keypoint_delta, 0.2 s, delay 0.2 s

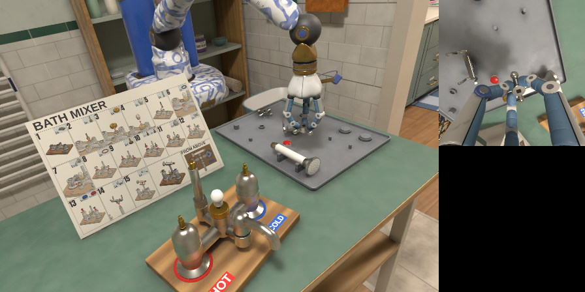R 193 396 719, 1 100 -2, -38 -1 -93, 14, tips 0 -5 145, 18 9 146, -17 9 145. Base. Camera 498, -7 52 85, 99 13 0

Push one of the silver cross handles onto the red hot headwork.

R491500491494499491504499517t500507496i486493494m513494494 B500500500
